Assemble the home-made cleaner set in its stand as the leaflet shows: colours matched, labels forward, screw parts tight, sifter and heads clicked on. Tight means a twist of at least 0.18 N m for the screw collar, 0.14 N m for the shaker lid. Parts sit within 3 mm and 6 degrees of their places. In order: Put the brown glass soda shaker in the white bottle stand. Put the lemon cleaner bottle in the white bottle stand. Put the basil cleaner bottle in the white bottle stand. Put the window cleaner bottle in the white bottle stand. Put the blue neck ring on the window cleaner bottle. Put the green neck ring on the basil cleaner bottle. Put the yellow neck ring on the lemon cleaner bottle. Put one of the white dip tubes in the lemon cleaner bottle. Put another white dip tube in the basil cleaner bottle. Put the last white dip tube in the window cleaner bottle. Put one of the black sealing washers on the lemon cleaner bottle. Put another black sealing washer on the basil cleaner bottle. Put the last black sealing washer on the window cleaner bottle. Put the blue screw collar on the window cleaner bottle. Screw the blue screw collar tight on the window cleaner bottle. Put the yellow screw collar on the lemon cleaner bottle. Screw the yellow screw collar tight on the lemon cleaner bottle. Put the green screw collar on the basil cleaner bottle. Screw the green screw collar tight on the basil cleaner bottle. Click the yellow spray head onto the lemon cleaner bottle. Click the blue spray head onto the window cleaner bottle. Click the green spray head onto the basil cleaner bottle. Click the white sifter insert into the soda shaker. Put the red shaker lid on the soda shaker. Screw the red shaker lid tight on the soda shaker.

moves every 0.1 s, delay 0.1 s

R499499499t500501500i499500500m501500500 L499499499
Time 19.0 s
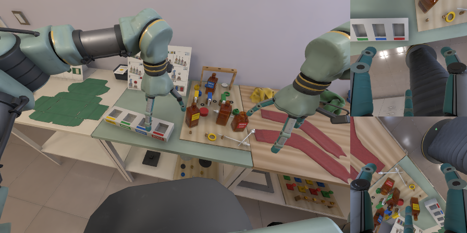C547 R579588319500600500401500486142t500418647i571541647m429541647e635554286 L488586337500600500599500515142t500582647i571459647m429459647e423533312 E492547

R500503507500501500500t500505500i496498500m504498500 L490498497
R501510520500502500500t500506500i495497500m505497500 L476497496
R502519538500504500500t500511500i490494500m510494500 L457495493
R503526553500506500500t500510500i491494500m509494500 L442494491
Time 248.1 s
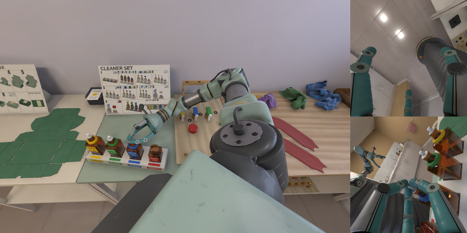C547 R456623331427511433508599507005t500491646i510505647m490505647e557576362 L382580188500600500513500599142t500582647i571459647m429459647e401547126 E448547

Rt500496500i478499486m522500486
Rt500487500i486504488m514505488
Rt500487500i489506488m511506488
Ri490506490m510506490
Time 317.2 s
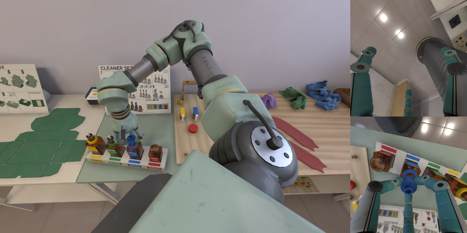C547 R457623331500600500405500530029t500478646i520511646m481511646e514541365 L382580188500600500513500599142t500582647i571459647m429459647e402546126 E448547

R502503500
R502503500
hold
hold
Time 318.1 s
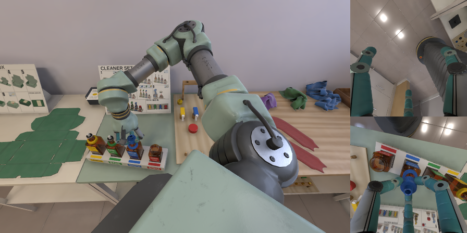C547 R457624331500600500405500530029t500478646i520511646m481511646e514541365 L382580189500600500513500599142t500582647i571459647m429459647e402546126 E448547

hold
hold
R501499501
R501500501
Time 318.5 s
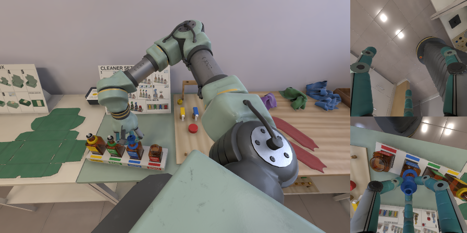C547 R457623331500600500405500530029t500478646i520511646m481511646e514541365 L382580188500600500513500599142t500582647i571459647m429459647e402546126 E448547

R501501501
R501502501
hold
R502502501
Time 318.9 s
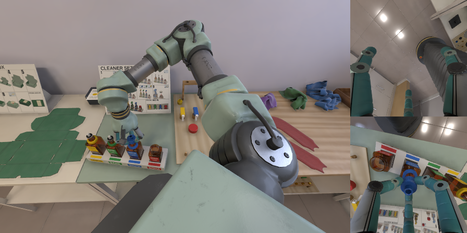C547 R456624331500600500405500530029t500478646i521511646m481511646e513541365 L382580188500600500513500599142t500582647i571459647m429459647e402546126 E448547

Ri485493494m514491493
R502501500
R503500500
R503500501
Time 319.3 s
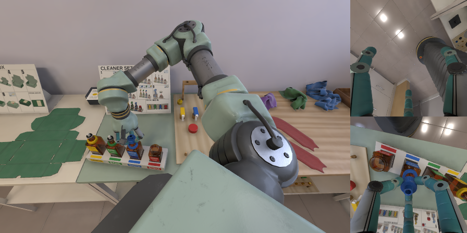C547 R457624331500600500405500530029t500478646i520511646m481511646e514541365 L382580189500600500513500599142t500582647i571459647m429459647e402546126 E448547

R504499500
hold
R503499499
R502498498
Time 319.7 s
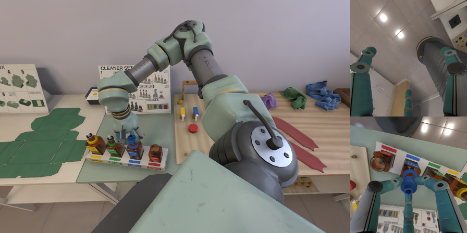C547 R457623331500600500405500530029t500478646i520511646m481511646e514541365 L382580189500600500513500599142t500582647i571459647m429459647e402546126 E448547

R502499497
R501500498
R501502499
R501502500
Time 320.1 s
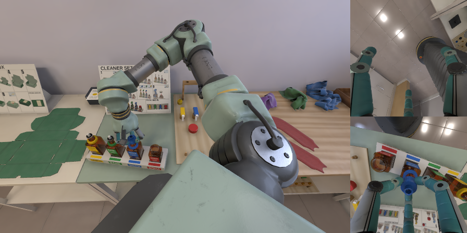C547 R457623330500600500405500530029t500478646i520512646m481511646e514541365 L382580188500600500513500599142t500582647i571459647m429459647e402546126 E448547

hold
R502502500
hold
R502501500i487491494
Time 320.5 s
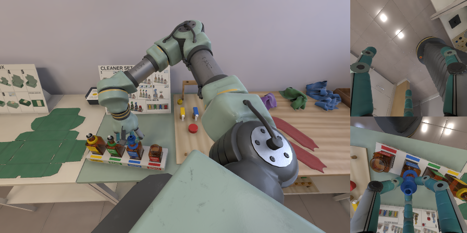C547 R457624330500600500405500530029t500478646i520512646m481510646e514541365 L382580188500600500513500599142t500582647i571459647m429459647e402546126 E448547

R501500499
hold
R500499500
R499499501
